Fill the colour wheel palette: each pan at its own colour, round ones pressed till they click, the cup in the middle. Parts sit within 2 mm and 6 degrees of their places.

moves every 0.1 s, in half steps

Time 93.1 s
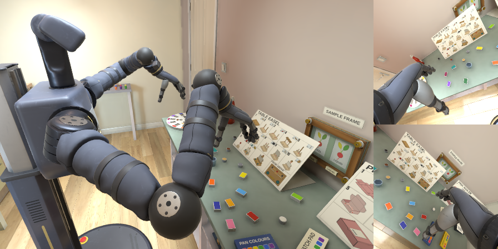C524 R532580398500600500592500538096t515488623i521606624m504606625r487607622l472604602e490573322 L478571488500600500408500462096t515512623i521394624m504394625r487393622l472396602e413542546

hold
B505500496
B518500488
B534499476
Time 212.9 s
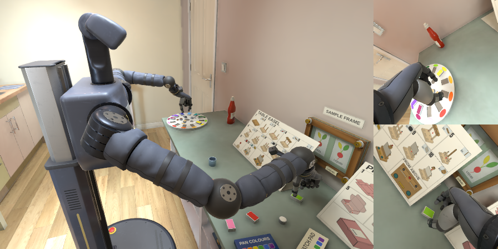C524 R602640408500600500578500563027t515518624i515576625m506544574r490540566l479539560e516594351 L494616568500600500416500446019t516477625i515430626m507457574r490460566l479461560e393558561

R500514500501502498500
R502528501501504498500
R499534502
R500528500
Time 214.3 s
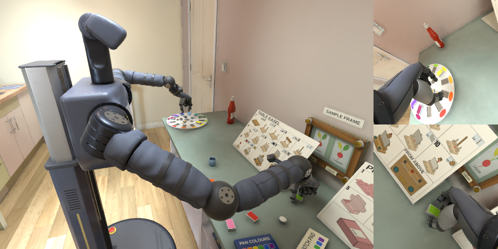C524 R602648408500600500579500562027t515518624i515576625m506544574r490540566l479539560e515597352 L494616568500600500416500446019t516477625i515430626m507457574r490460566l479461560e393558561

hold
hold
R501496498t500504500i501496500
R501492498t500505500i501495500
R501494498i500495500
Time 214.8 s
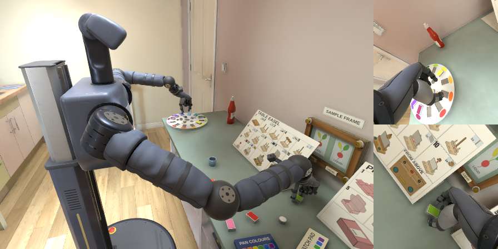C524 R602647408500600500579500562022t515521624i515573625m506544574r490540566l479539560e516596351 L494616568500600500416500446019t516477625i515430626m507457574r490460566l479461560e393558561

Rt500504500i500496500
Rt500504500i500496500
Rt500504500i500495500
Rt500504500i500495500
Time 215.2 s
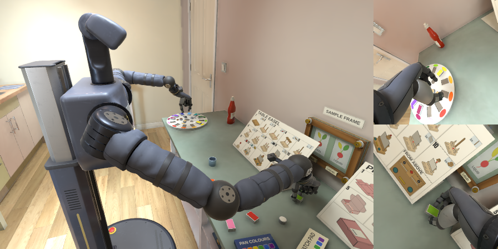C524 R602647408500600500579500561015t515526624i515568625m506544574r490540566l479539560e516596351 L494616568500600500416500446019t516477625i515430626m507457574r490460566l479461560e393558561

Rt500504500i500495500
Rt499504500i500495500
Rt500502499i500497499
Rt500508498i501492498m500500498r500500498l500500498
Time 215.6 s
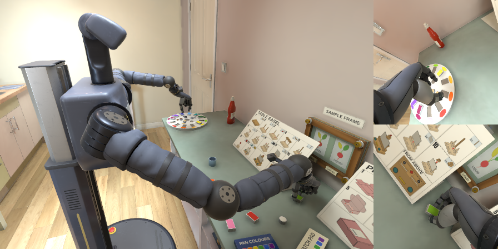C524 R602647408500600500579500561012t515527625i515565626m506544574r490540566l479539560e516596351 L494616568500600500416500446019t516477625i515430626m507457574r490460566l479461560e393558561

R500496500t501513496i502487496m500500497r500500497
R500476500t501514496i502487496m500500497r500500497l501500497
R500450500t501515496i502486496m500500497r500500497
R493424502m500500497r500500497l501501497
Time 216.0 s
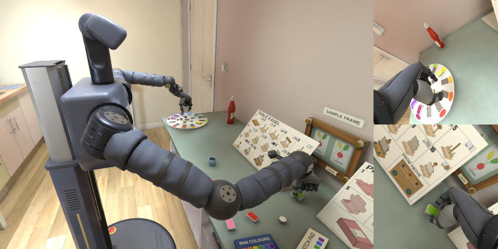C524 R602642408501600500579500561010t515529624i515564625m507544571r490540563l479539557e516595350 L494616568500600500416500446019t516477625i515430626m507457574r490460566l479461560e393558561

R480414504499496502500m500500497r500500497
R450432513499490502500t502514496m500500497r500500497l500500498
R418462526500486500500m500500497r500500497l500500498
R400486535500484500500
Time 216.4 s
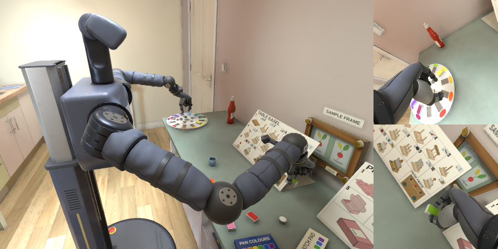C524 R592628411501600500575500566010t515529624i515564625m507544567r490540559l479540554e515592343 L494616568500600500416500446019t516477625i515430626m507457574r490460566l479461560e393558561

R397494540501482503500m500500497r500501498l500501498
R400500550499480502500e484510478
R403502559499478502500
R411502568499478502500m500501498r499501499l500501499
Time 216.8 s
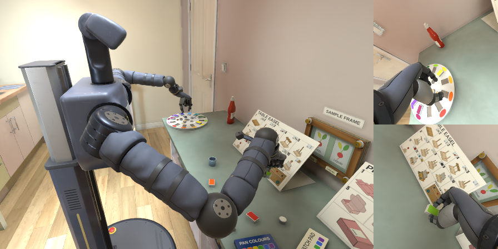C524 R571628421501600500565500576010t515529624i515564625m507544564r491541557l479541552e511595338 L494615568500600500416500446019t516477625i515430626m507457574r490460566l479461560e393558561

R417502576501478503500
R427502584502478501500
R435500590500478500500t501514496r500502499
R443498597500478500500
